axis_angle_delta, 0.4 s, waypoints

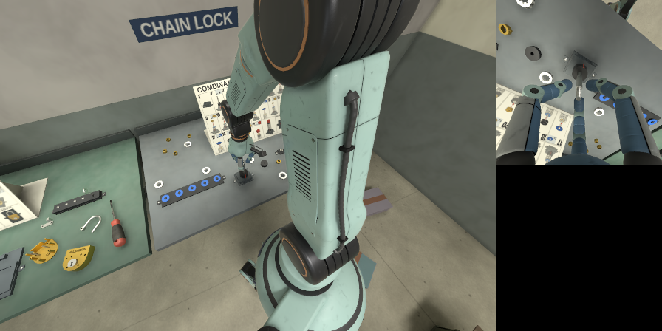R 328 -115 116, -2 -3 -100, 34 94 -3, 26, tips 0 -21 147, 18 10 146, -18 10 146. Base. Camera 24 159 672, 41 -41 -82, -71 -71 0

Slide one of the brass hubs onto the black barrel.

position: -0.6 -1.2 4.4; rotation: 0.70 -0.42 -0.58 1.8; gripper: 3.1; thumb: 0.0 -0.2 0.0; index: 0.3 0.2 0.0; middle: -0.2 0.2 0.0
